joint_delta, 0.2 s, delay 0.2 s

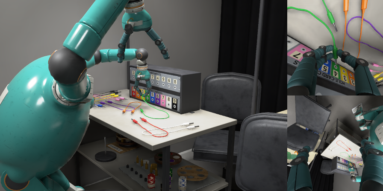R joints 110 128 -30 103 139 -116 -116, 280 -402 392, 25 25 -94, -83 55 -7, 126, tips 0 -75 146, 12 74 147, -12 74 147. L joints 97 85 -60 103 92 -94 6, 523 339 88, 5 6 -100, -81 59 0, 6, tips 0 12 144, 12 -12 146, -12 -11 146. Torso joints 368. Base. Camera -16 -1315 490, 30 92 -23, 95 -31 0

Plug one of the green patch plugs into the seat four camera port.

R500500499500499500499500 L417588496500509602092494t500472484i500523488m500524488 B500500500
